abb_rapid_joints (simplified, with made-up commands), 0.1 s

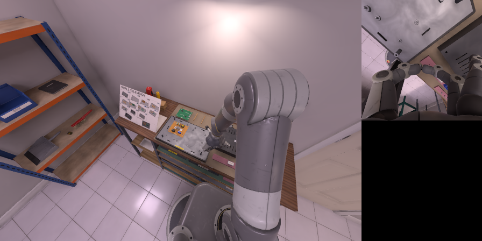R joints -37 30 -12 128 0 28 54, 431 170 958, 0 -6 -100, 76 -65 4, 2, tips 0 -14 158, 30 116 164, 0 11 160, -30 116 164. Torso joints 880. Base. Head 28 52. Camera 7 192 1742, 54 29 -79, 47 -88 0
MoveAbsJ [-37.1,30.3,-11.5,127.5,-0.5,28.2,54.2], v10, fine, tool0;
g_MoveTo 1.7;
Set_thumb [0.0,-14.4,158.1];
Set_index [30.3,115.8,164.1];
Set_middle [0.0,10.5,160.1];
Set_ring [-30.3,115.6,164.0];
Set_torso [879.8];
Set_base [0.0,0.0,0.0];
Set_head [27.9,52.0];

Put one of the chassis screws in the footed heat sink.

MoveAbsJ [-41.3,33.3,-9.8,120.6,-2.0,31.9,54.3], v400, fine, tool0;
g_MoveTo 0.0;
Set_thumb [0.0,-12.6,157.2];
Set_index [30.3,115.7,164.2];
Set_middle [0.0,9.1,159.4];
Set_ring [-30.3,115.6,163.9];
Set_base [-0.1,0.0,0.0];
Set_head [27.8,51.9];
